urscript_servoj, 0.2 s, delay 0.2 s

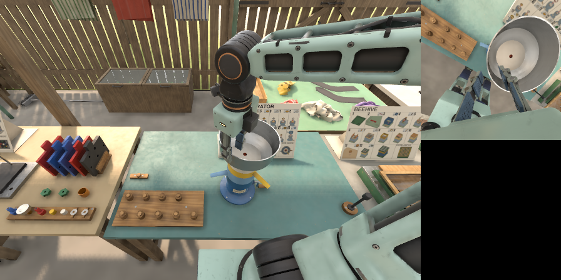R joints 81 34 121 127 -37 75 7, 334 66 369, 10 -7 -99, 74 -66 12, 46. Torso joints 421. Base. Camera 0 135 766, 69 0 -73, 0 -100 0
servoj([1.4208, 0.6015, 2.1132, 2.2179, -0.6495, 1.3013, 0.1276])
rq_move(170)
set_torso([0.421])
set_base([0.000, 0.000, 0.0000])

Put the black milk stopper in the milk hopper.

servoj([1.5732, 0.7687, 2.2014, 2.1591, -0.6966, 1.5009, -0.0030])
